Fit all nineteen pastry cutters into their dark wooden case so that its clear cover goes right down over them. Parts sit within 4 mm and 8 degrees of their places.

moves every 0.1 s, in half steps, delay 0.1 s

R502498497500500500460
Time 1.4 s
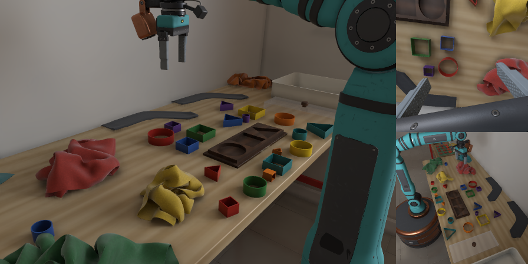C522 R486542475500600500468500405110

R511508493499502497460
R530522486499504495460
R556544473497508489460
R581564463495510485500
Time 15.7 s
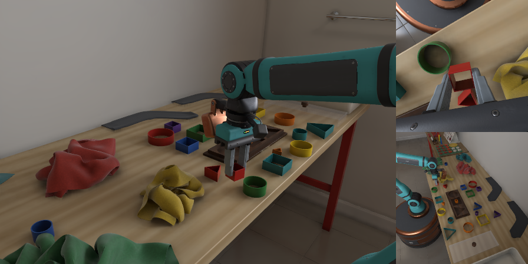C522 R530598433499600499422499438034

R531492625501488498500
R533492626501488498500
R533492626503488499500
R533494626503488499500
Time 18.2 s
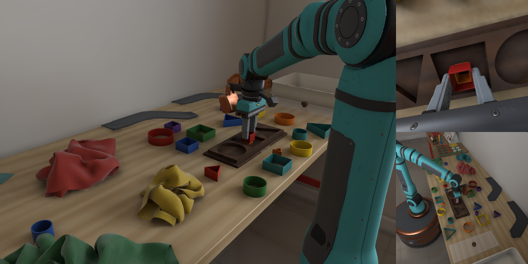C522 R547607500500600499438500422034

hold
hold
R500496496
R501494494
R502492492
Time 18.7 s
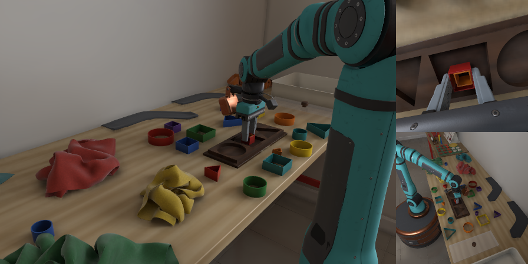C522 R547608500500600500438500422034

R502494492
R501500494
R500504496
hold
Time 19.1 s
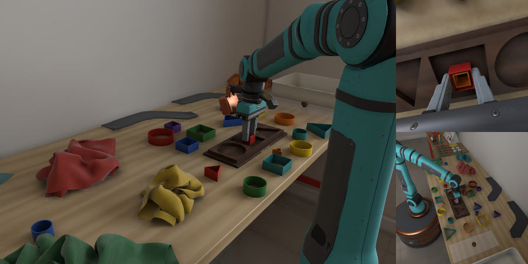C522 R547607499500600500438500422034

hold
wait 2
R501498498500500500510
hold
hold
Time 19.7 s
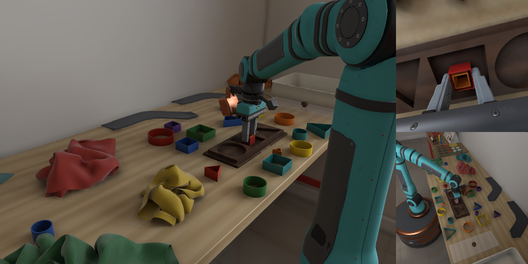C522 R547608499500600500438500422044

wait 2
R501496498
R501484498
R501462498
R490450501
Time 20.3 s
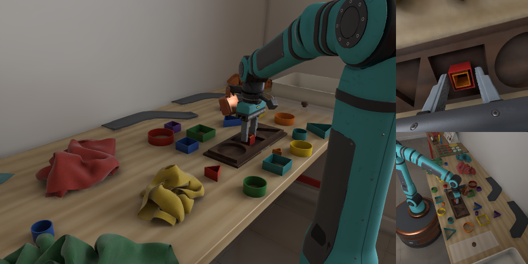C522 R547605499500600499438500422044

R471456508
R443468521
R416478533
R398480541501498503512
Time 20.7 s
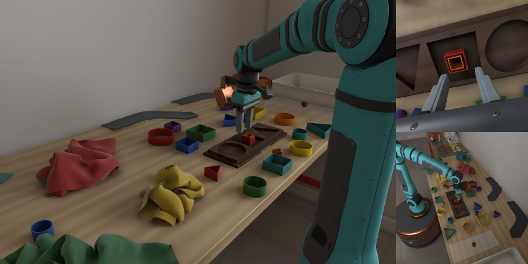C522 R538599502501600500438500422044

R391484541
R388488542
R388492542
R387496543
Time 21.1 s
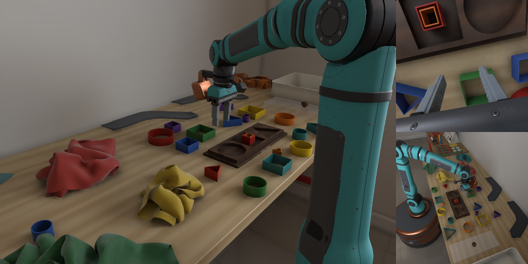C522 R519597510500600500439500421056

R387500543
R387502543
R388506542
R394510539
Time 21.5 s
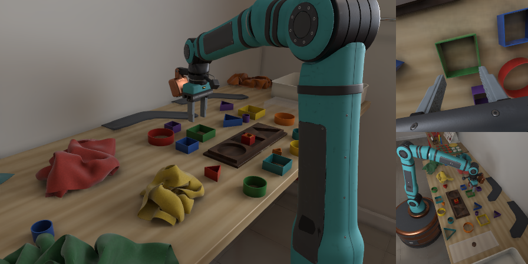C522 R498598518500600500439500421056

R404512535
R422512527
R444512519
R467510512
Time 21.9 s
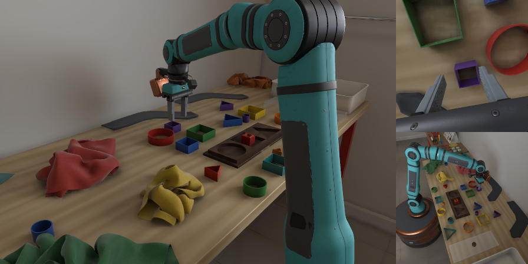C522 R483600524500600500439500421056

hold
hold
R499496497
hold
hold
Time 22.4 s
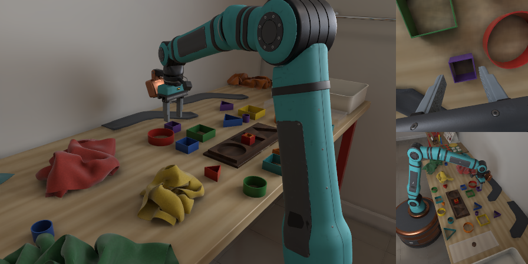C522 R481601525499600500439500421056

hold
hold
R502496497
hold
hold
R501496498
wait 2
R499510497
R498522496500502500497
R498532496
